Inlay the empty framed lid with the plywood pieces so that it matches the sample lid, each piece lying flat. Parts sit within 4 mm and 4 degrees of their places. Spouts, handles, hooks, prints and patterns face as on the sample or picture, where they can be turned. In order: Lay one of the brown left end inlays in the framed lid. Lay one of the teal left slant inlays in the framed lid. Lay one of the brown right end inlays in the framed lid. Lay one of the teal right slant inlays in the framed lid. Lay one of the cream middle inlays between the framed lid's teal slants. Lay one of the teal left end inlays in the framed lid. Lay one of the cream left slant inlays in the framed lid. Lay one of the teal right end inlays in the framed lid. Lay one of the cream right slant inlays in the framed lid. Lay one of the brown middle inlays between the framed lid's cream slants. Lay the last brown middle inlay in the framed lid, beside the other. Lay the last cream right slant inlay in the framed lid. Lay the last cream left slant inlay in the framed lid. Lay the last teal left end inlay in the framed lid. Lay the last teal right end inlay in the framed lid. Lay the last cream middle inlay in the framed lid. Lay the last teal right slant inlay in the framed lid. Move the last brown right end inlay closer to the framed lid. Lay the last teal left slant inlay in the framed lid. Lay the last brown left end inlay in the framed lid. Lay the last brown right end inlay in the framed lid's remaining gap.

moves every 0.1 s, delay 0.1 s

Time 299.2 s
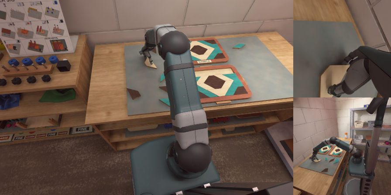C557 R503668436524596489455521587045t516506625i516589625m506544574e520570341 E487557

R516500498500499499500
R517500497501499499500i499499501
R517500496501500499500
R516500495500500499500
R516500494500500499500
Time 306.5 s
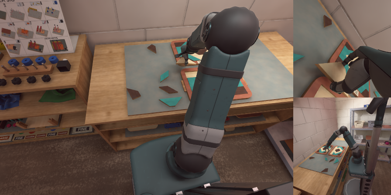C557 R562648412522598501491501600033t515514624i515580625m506545563e543542315 E487557

R555503493499502493500
R555505493499502493500
R555507493499502494500
R550512494499502494500
R543521494499501495500
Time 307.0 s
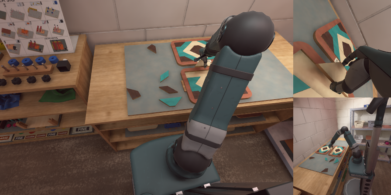C557 R591650409533594498495504600033t515514624i515580625m506545563e553545316 E487557

R531528495499501496500
R515530498
R503523499
R500511499
hold
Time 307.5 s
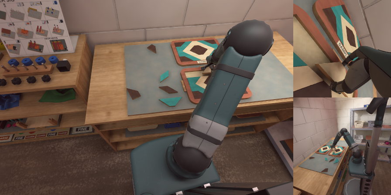C557 R604663407538592496497506600033t515514624i515580625m506545563e560552322 E487557

hold
hold
R500503500
R500507500
hold
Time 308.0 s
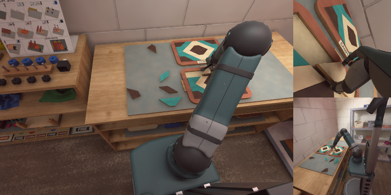C557 R605666407538592496497505600033t515514624i515580625m506545563e561553323 E487557

hold
hold
Rt501507500i500493500
Rt500502500i500498500
Rt500499500i500501500
Rt500497500i500503500
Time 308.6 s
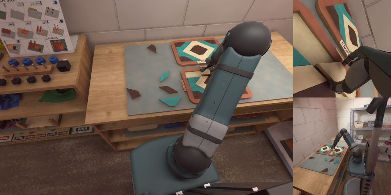C557 R605666407538592496497505600034t516514625i515581625m506545563e561553323 E487557

Rt500495500i500505500
Rt500494500i500505500m500499505
Rt500496500i501503500m500499506
Rm500500506
Rm500500506
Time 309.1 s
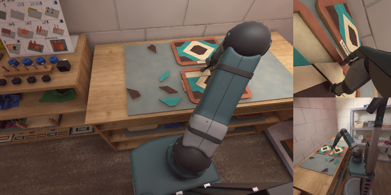C557 R605666407538592496497505600042t515508625i515586625m506544566e561553323 E487557

Rm500500506
hold
R500501500
hold
Ri499500500
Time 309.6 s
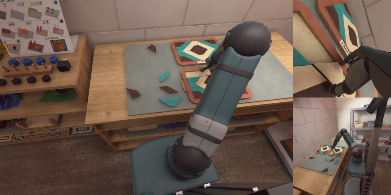C557 R605666407538592496497505600042t516507625i516586625m506544574e561553323 E487557

hold
R500495500t500504500i500494500
R500484500
R491477498500499500500
R474478496501495499500t500503500i500496500
R460483496501492498500t500503500
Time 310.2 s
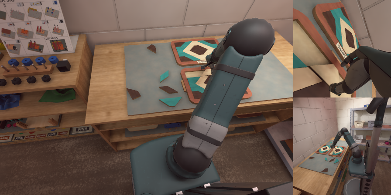C557 R599658406539592498494505600036t515511625i515580625m506544574e557548319 E487557

R453488496501490498500t500503500
R450492495500490499500t500499500
R448495495500489499500t500504500i500495500m500500499
R448498495501489498500t500502500i500500501m500500501
R447499495501488498500t500504500i500497500m500499500
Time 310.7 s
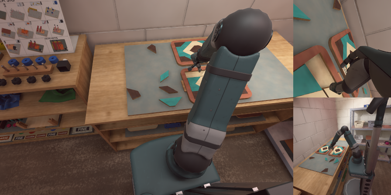C557 R576654404541591506476504597031t515514625i515576625m506544574e548542314 E487557

R447500495501488499500t500501500i500503500m500500501
R447502495501488499500
R447504495501488499500i500502500
R447504495502488499500
R448507495502488499500
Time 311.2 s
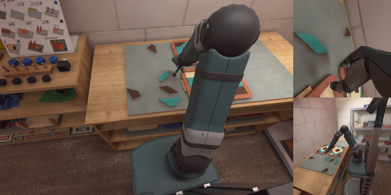C557 R548655402541589518455503589030t516516625i515578626m506544575e538539310 E487557

R449511495501488499500
R458517496501490499500
R474523497501494500500
R488520498500497500500
R495510500
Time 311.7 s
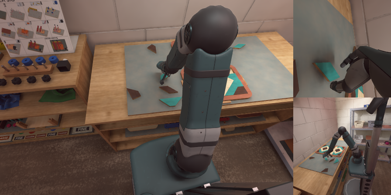C557 R529663400539588527441502580030t516516625i515578626m506544575e531541314 E487557

hold
hold
hold
R500507500
R501514501500501501500
